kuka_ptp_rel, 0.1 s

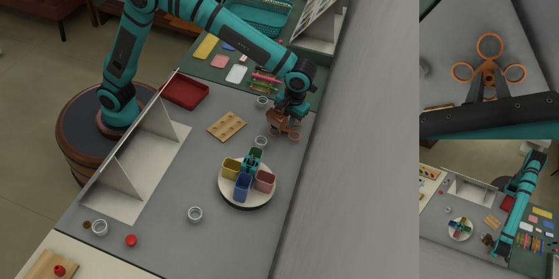R joints -10 19 91 0 70 108, 823 138 36, 0 0 -100, 99 -13 0, 20. Base. Camera 1049 -690 932, -35 52 -78, 81 58 3

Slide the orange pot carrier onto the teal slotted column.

PTP_REL {A1 1.04, A2 -0.48, A3 -1.22, A4 -0.01, A5 1.71, A6 -0.55}
GRIP(0.0)
